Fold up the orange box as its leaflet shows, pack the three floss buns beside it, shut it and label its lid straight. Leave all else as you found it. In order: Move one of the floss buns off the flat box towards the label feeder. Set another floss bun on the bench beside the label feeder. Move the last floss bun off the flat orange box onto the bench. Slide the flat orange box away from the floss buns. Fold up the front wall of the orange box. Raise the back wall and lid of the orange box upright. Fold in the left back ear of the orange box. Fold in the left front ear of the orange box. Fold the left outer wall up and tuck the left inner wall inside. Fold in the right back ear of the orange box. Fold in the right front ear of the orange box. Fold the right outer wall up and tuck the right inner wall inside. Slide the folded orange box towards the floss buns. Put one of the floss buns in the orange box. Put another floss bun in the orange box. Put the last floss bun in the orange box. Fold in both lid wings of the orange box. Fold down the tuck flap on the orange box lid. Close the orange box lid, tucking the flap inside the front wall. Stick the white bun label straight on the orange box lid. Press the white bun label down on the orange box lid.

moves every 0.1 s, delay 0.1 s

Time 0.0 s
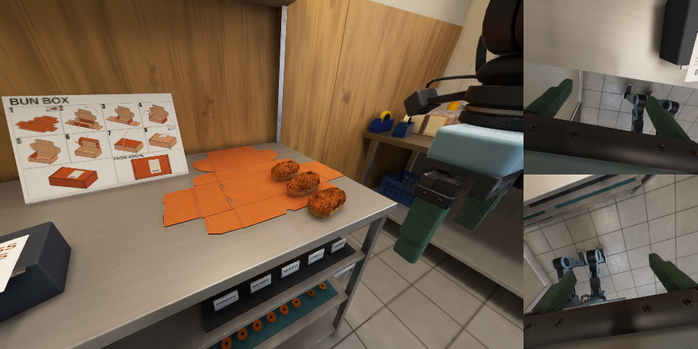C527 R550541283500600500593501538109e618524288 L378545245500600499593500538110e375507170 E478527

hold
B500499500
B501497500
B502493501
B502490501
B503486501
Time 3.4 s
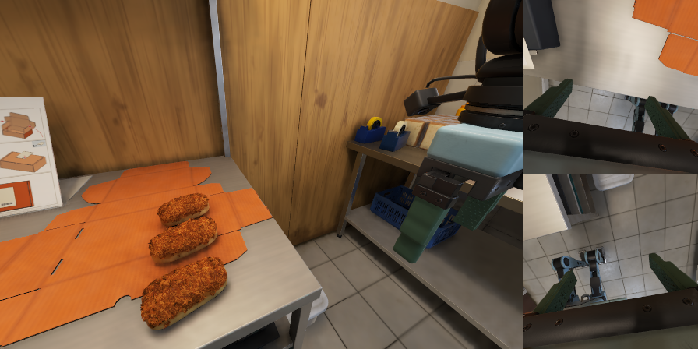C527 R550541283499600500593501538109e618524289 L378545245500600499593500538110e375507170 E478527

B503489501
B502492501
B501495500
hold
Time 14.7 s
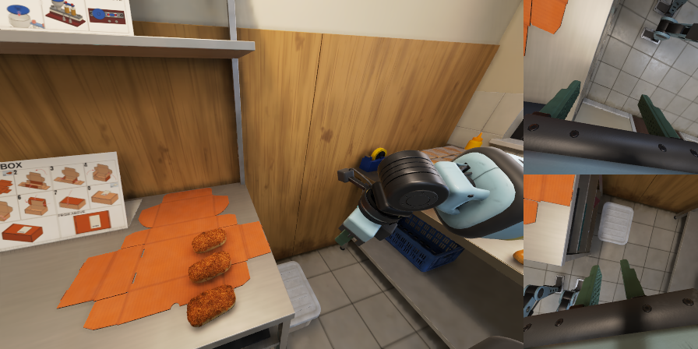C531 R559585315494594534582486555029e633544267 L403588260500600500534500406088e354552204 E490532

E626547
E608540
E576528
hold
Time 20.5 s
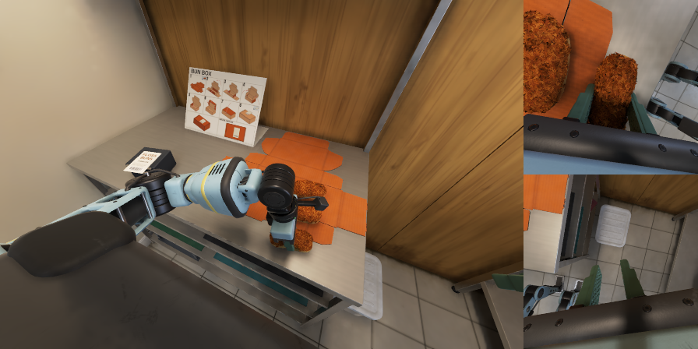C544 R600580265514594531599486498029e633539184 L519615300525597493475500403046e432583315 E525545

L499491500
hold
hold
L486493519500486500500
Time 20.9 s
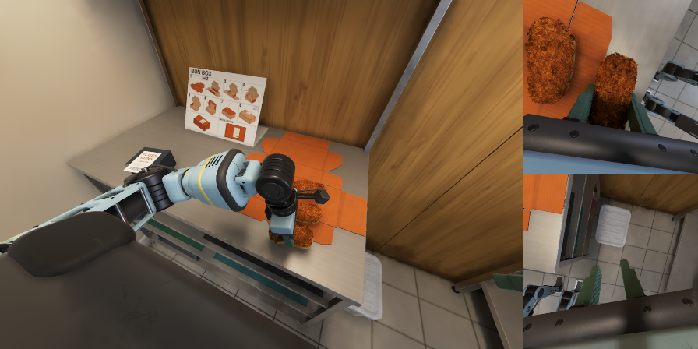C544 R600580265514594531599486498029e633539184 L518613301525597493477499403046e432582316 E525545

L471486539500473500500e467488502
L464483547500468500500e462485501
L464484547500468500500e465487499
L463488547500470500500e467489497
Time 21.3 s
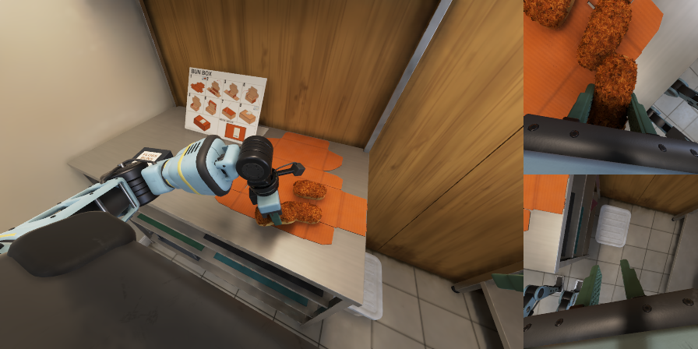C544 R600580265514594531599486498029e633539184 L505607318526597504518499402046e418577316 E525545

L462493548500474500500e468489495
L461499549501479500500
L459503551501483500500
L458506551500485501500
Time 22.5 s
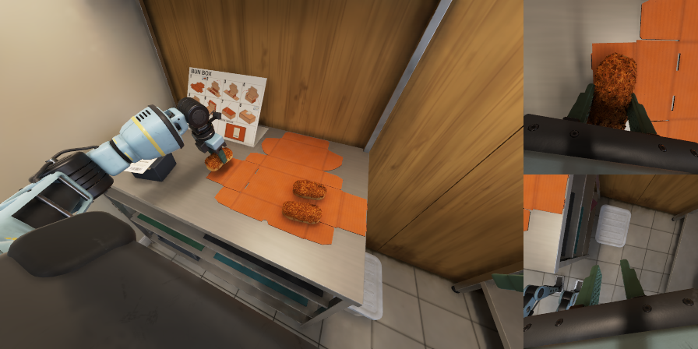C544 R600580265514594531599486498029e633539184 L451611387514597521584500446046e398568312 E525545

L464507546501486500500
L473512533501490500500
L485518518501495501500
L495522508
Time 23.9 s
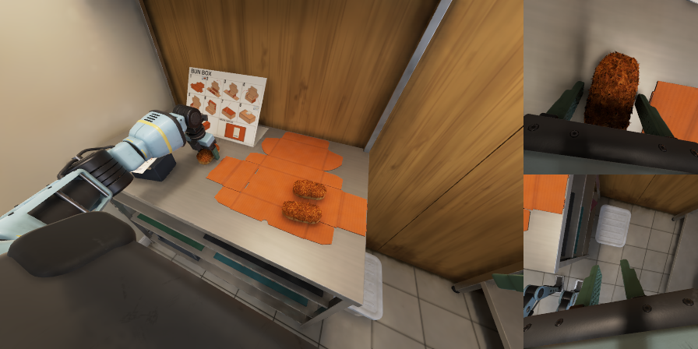C544 R600580265514594531599486498029e633539184 L442622399510597523591500458078e406569316 E525545

L511449491501505499500
L523468481500510500503e492490499
L536485472500515500500e493497498
L545495464500520500500
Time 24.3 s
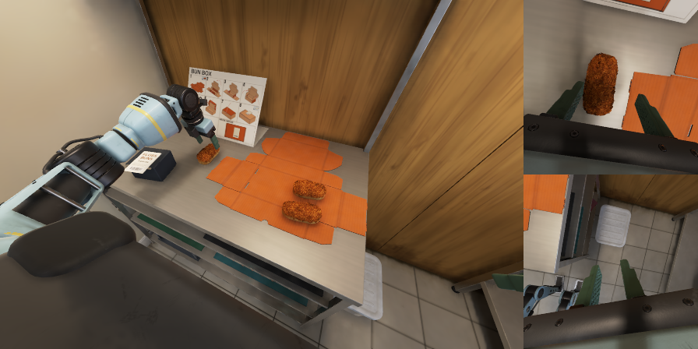C544 R600580265514594531599486498029e633539184 L448604394513597523586500449081e403564316 E525545

L549502459499522500500
L549501459499522500500
L549502459499521500500
L550501459500522500503
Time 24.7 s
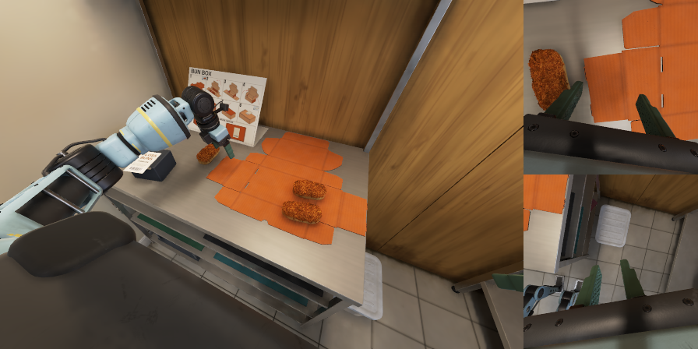C544 R600580265514594531599486498029e633539184 L469604376519597517566500424081e404568315 E525545

L550502459500522500500e516505505
L550502459499522499500
L548501460499521499500
L548500460500521500500
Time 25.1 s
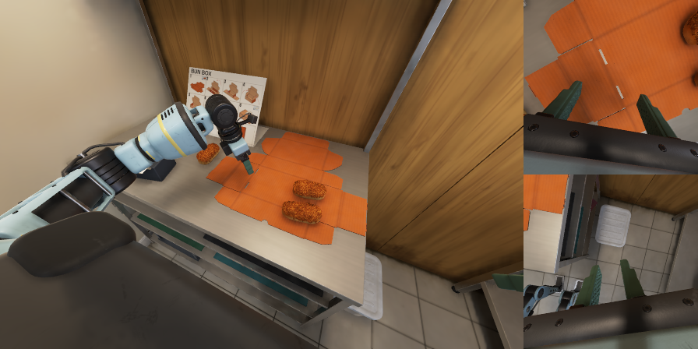C544 R600580265514594531599486498029e633539184 L490604359524597510538500407084e412570317 E525545

L549500459500521500500
L549501459499522500503
L548502458499522500500
L547501459500521500500
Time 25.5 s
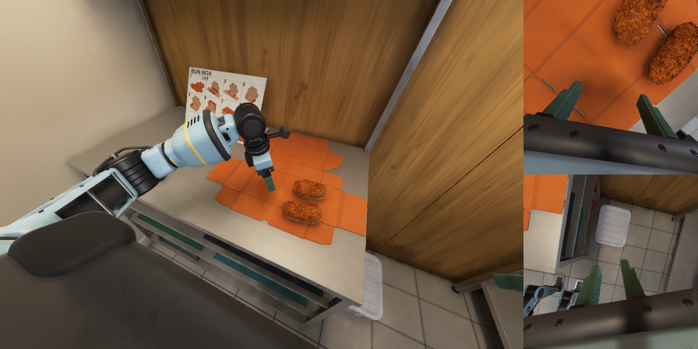C544 R600580265514594531599486498029e633539184 L510605340525597501506500400087e427573319 E525545

L547501459500521499500e540500502
L544500462500520499500
L528500476500512500500
L510500491
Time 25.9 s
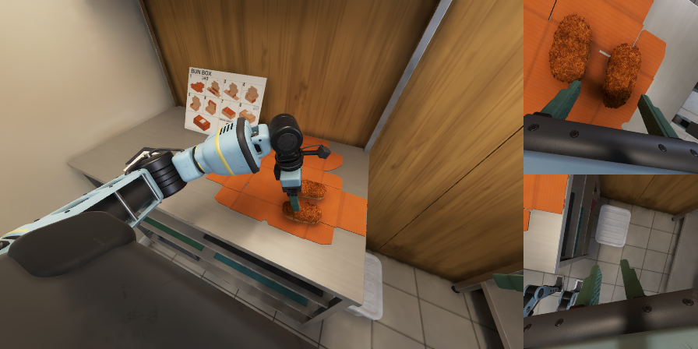C544 R600580265514594531599486498029e633539184 L529605323525597494476500403087e442573319 E525545

hold
hold
hold
hold
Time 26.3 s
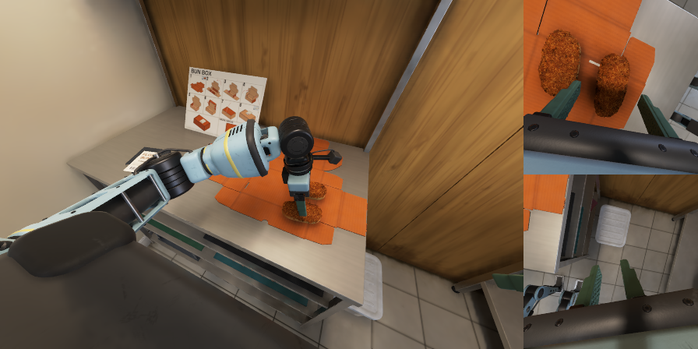C544 R600580265514594531599486498029e633539184 L530605323525597494476500403087e443573319 E525545

L502510499
L504520498500499500500
L505525497500498500500
L505524498500498500491
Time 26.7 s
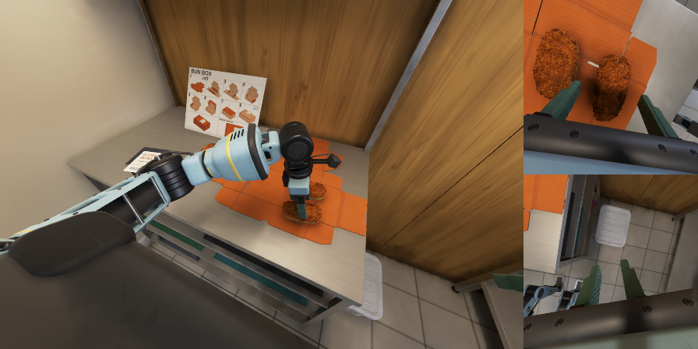C544 R600580265514594531599486498029e633539184 L531610322525597494477500403087e443577318 E525545

L503524499
L501523500500500500465
L500516500
L500507500
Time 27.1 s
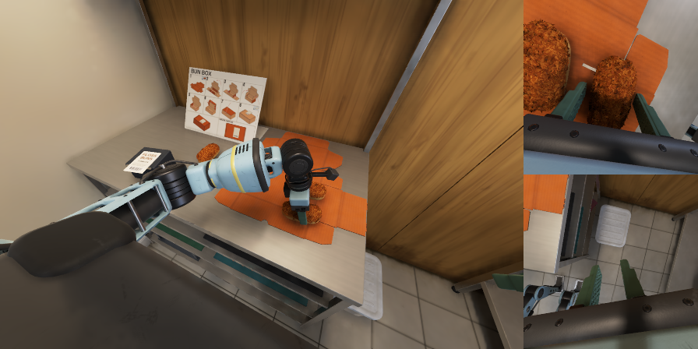C544 R600580265514594531599486498029e633539184 L532620322525597494478500402057e443581316 E525545

hold
L499502500500499500497
hold
L500502501500500500500
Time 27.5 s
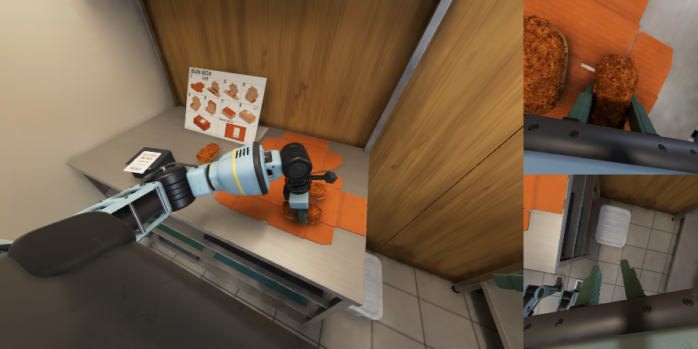C544 R600580265514594531599486498029e633539184 L532621322525597494479500402046e443581316 E525545

L500502501
L500500500
L497485501
L495470501
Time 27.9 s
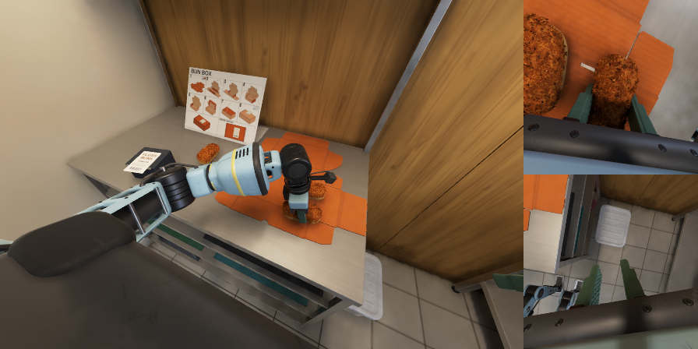C544 R600580265514594531599486498029e633539184 L532621322525597494479500402046e442580316 E525545

L497475501
hold
hold
L500500500
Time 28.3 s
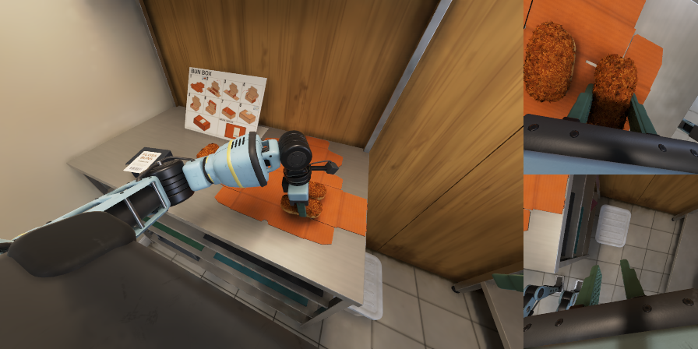C544 R600580265514594531599486498029e633539184 L531613322525597494479500402046e442578318 E525545

L496500501500498500500
L475500510500489500500
L453500521500479500500
L441499526500473500500e444498497
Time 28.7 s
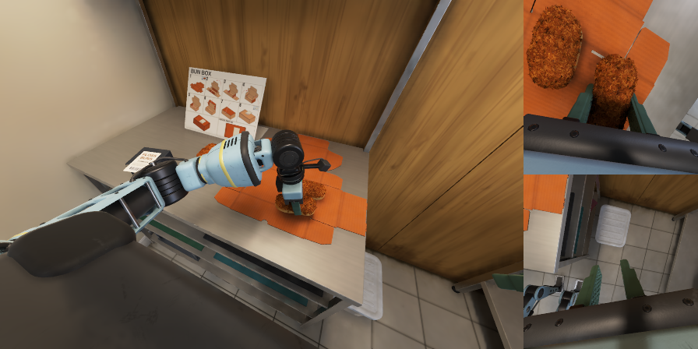C544 R600580265514594531599486498029e633539184 L517613328526597500500500400046e432579317 E525545

L440499526500472500500e444495494
L441500526500473500500e447494491
L441500525500474500500
L441499525500473500500
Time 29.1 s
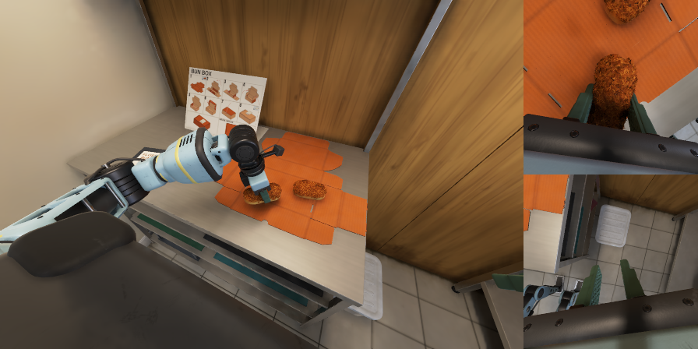C544 R600580265514594531599486498029e633539184 L495613338524597509535500406046e409576314 E525545

L440499526500473500500
L440500525500473500500
L440500525500473501500
L441500525500473501500
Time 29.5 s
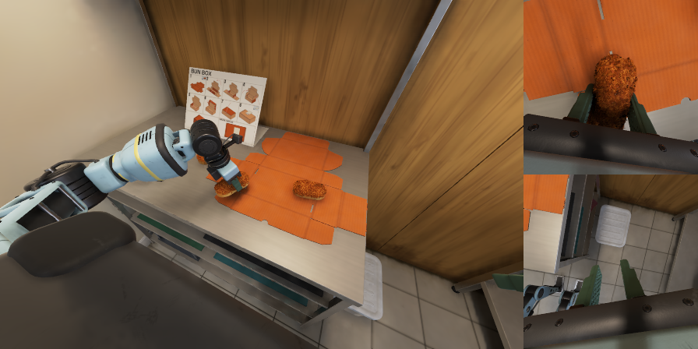C544 R600580265514594531599486498029e633539184 L469613349519597518569500428046e390571306 E525545

L440499525500473500500
L439499524500473500500e471479483
L440499524500474500500
L440500524500473500500
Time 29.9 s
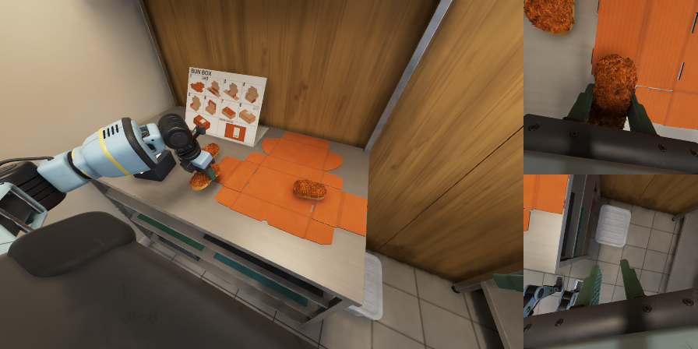C544 R600580265514594531599486498029e633539184 L444612360510597523592500461046e378563299 E525545

L445502522500475501500
L460509516501482501500
L479516508501491500500
L492522502500497500500
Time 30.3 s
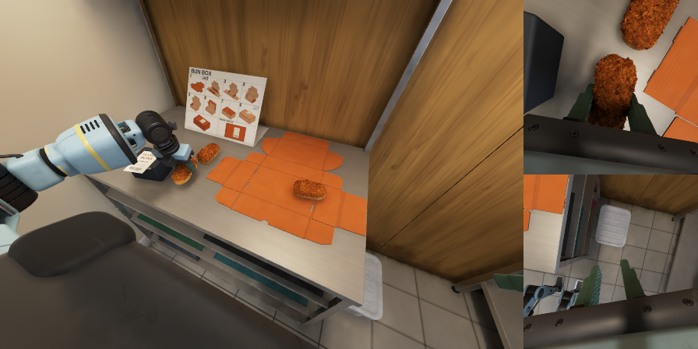C544 R600580265514594531599486498029e633539184 L426617367504597526599500488046e374560295 E525545

L498522501500500501532
L501515500
L501505500500500500500
hold
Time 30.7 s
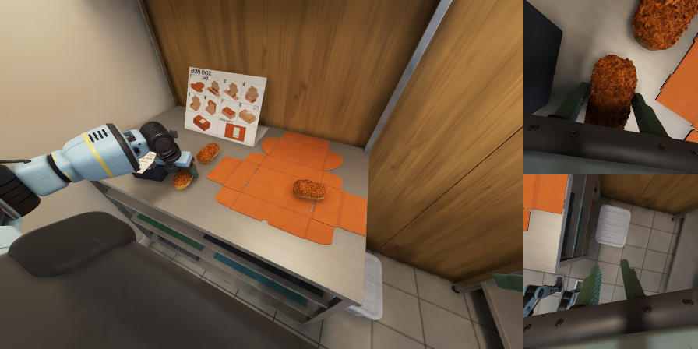C544 R600580265514594531599486498029e633539184 L426622367503597526599500487078e374562295 E525545

hold
hold
L500474500
L503451500500501500500
L515449498501506500500
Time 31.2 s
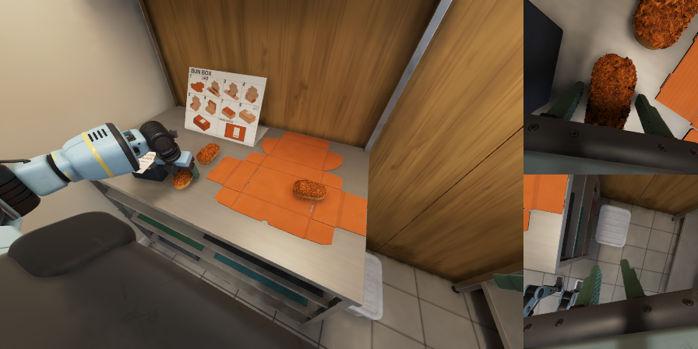C544 R600579265514594531599486498029e633539184 L426612367503597526599500487078e374560295 E525545

L530468495500512500503
L546484493499518500500e518507517
L558496491499523500500
L562501490500525500500
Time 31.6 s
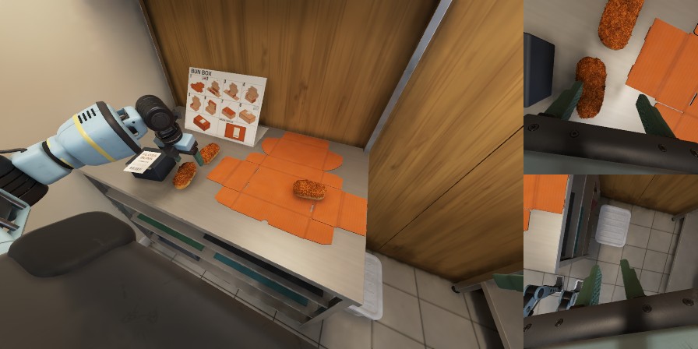C544 R600580265514594531599486498029e633539184 L444603364509597524593500463081e381562302 E525545

L563502489500526500500
L562501490500526500500
L564502490500526500503
L563502489500525500500
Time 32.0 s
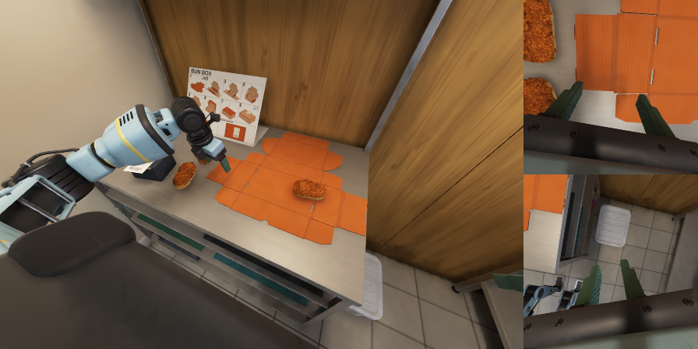C544 R600580265514594531599486498029e633539184 L468604360517597519575500434081e397569311 E525545

L562501488500525499500
L561501489500525499500e545503516
L562501489500526500500
L563501489500526500500
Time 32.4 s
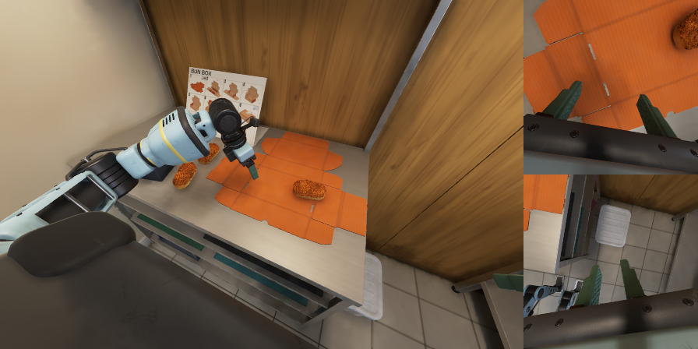C544 R600580265514594531599486498029e633539184 L494604355523597512545500411084e417572318 E525545

L562502488500526500503
L561501488500525500500
L561501488500525499503
L560501488500525499500
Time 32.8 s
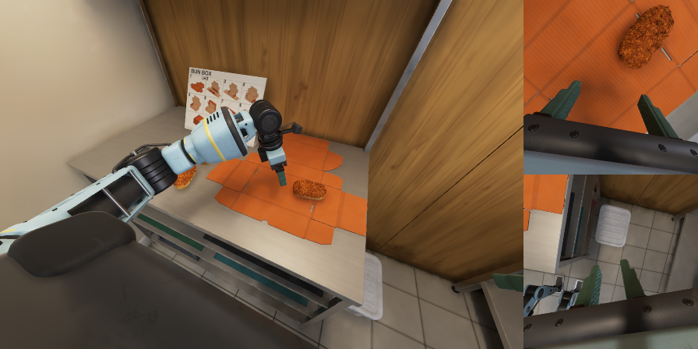C544 R600580265514594531599486498029e633539184 L521605350525597502508500400088e441571320 E525545

L557501489500524500500
L536500493500515500500
L512500498
L499500501501501499500
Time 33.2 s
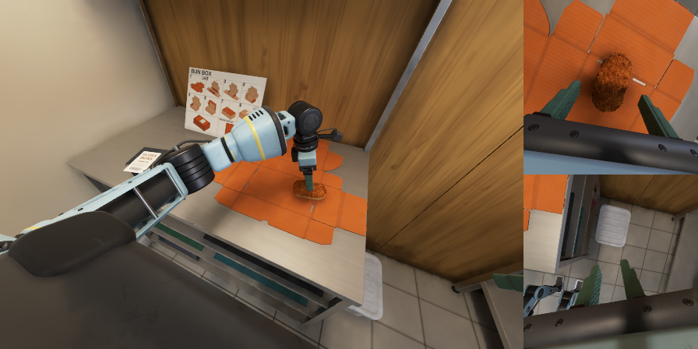C544 R600580265514594531599486498029e632539184 L540605346525597494480499402087e457567319 E525545

hold
hold
L504510499500501500500
L507520498500502500500
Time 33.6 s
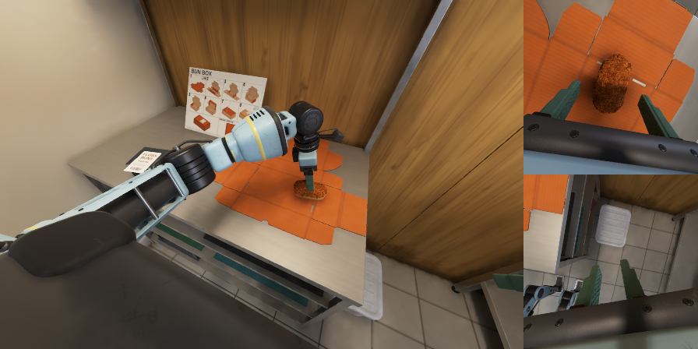C544 R600580265514594531599486498029e633539184 L540606346525597495479500402087e457568319 E525545

L507524497500503500500
L506524498500503500490
L504524499e504506497
L501523500500500500464
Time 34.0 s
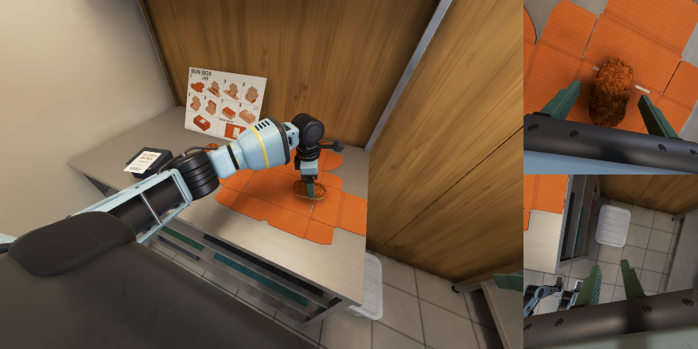C544 R600580265514594531599486498029e633539184 L543617345525597494475500403077e460572317 E525545

L500515500500500500500
L500507500
L500502500
L500503500
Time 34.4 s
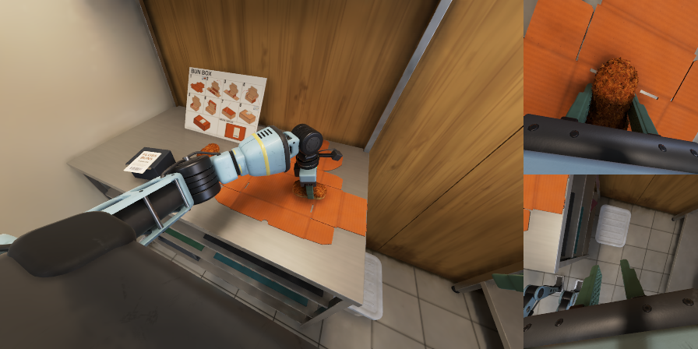C544 R600580265514594531599486498029e633539184 L543621345525597493475500403048e460573316 E525545

L500503500500500500497
hold
L500502500
L499500501
L497485501
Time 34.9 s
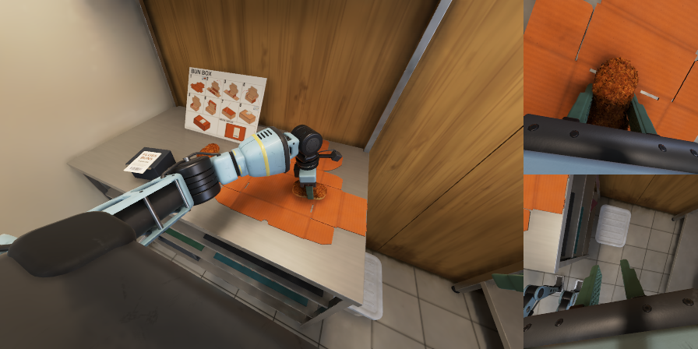C544 R600580265514594531599486498029e633539184 L543621345525597493475500403046e460573316 E525545

L495471502
L497476502
L499491500
L500499499
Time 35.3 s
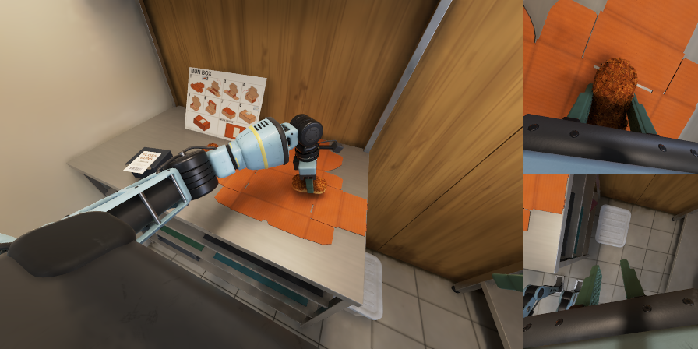C544 R600580265514594531599486498029e633539184 L542613346525597493475500403046e458570317 E525545

hold
L496499500500498500500
L476499499500488500500
L453500498500477500500
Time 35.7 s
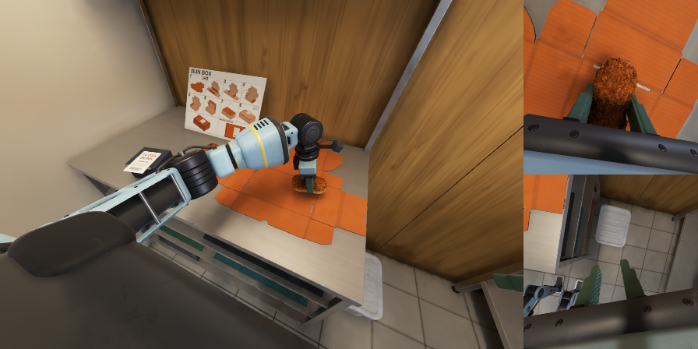C544 R600580265514594531599486498029e632539184 L537613345525597495482500402046e453572318 E525545

L439500498500471500500
L435500497500470500500e433510498
L434500496500469500500e434505494
L433500496499468500500
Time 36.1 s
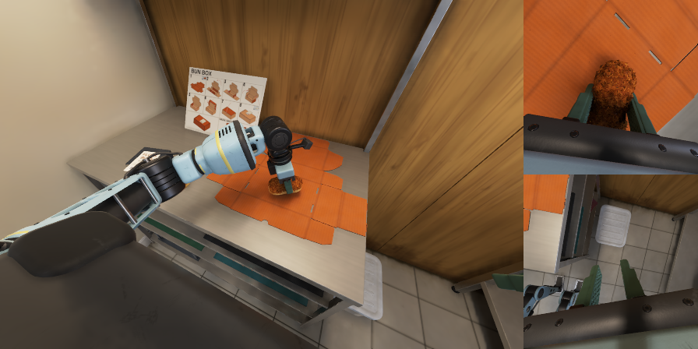C544 R600580265514594531599486498029e633539184 L514613344525597506520500402046e425577318 E525545

L432499497499468500500
L433500497500469500500
L433500496500469501500
L433500496499469501500
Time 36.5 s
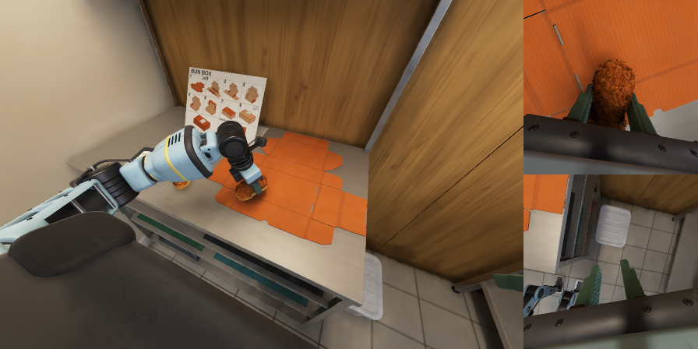C544 R600580265514594531599486498029e633539184 L486613343521596517563500422046e399576310 E525545

L433499496499469500500
L432499496500469500500
L432500496500468500500
L436500495500469500500
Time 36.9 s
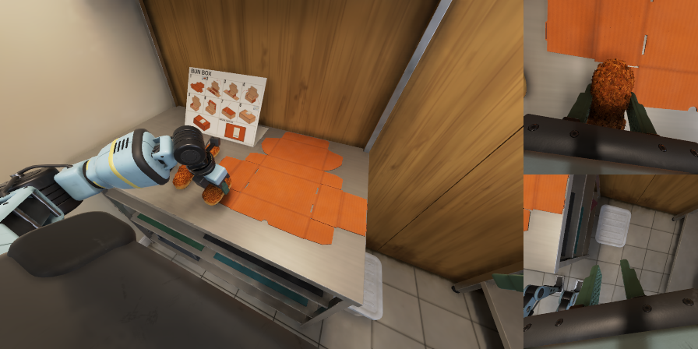C544 R600580265514594531599486498029e633539184 L457613341511597524591500459046e377566297 E525545

L451506496500477501500
L470514498500487501500
L487522500500495500500
L495524500500498500532
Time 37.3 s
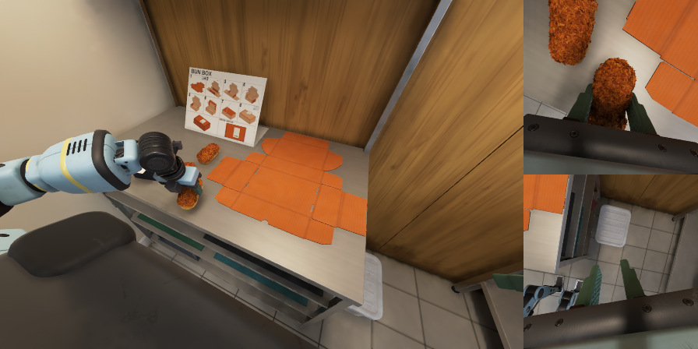C544 R600580265514594531599486498029e633539184 L438618340503597526599500487046e369558290 E525545

L499517499
hold
L500501500
hold
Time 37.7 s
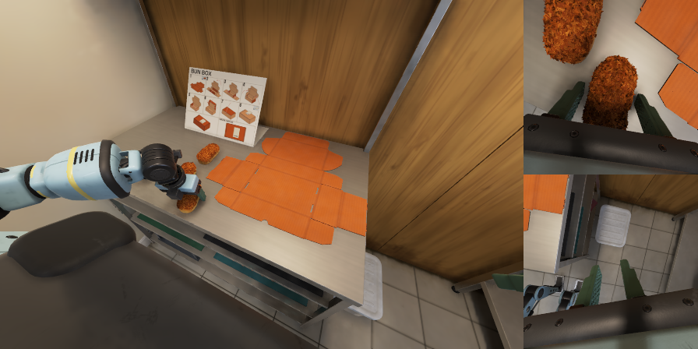C544 R600580265514594531599486498029e633539184 L438622340503597526599500488078e369559290 E525545

hold
E495501
E474505
E444511
E419517
E412518
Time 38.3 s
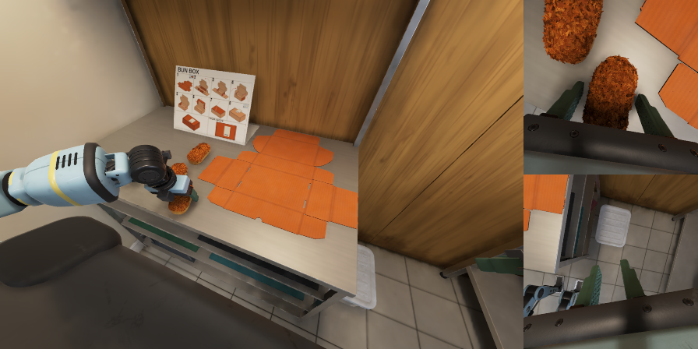C546 R594579279510594533598486511029e637538202 L423622331500597526600500501078e362558272 E517546

E427515
hold
hold
hold
